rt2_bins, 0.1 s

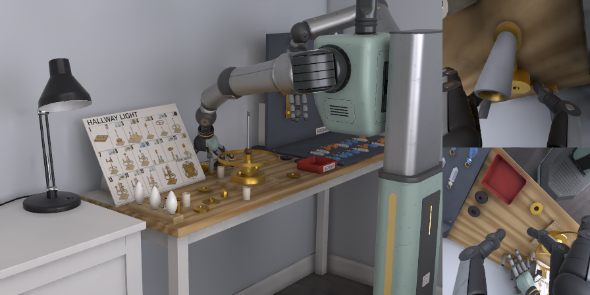R 483 -276 214, 0 -1 -100, -68 73 0, 37, tips 0 -28 145, 23 103 129, 0 27 146, -23 102 129. L 751 -74 24, 33 -34 -88, 68 73 -3, 59, tips 0 39 144, 23 -100 132, 0 -37 147, -23 -102 129. Base. Camera -854 1641 630, 65 -73 -23, -75 -66 0

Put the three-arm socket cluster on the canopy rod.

0 128 128 128 128 128 128 180 128 128 128 128 128 128 128 128 128 128 128 128 129 128 128 128 128 128 144 128 125 128 128 128 128 128 131 128 128 128 128 128 128 128
